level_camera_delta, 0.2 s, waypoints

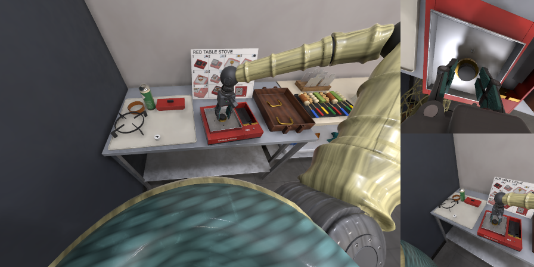R 131 550 560, 0 100 0, 98 0 19, 51. Head -17 53. Camera 654, 0 80 61, 100 0 0

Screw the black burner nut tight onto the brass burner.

R500500500501448500500
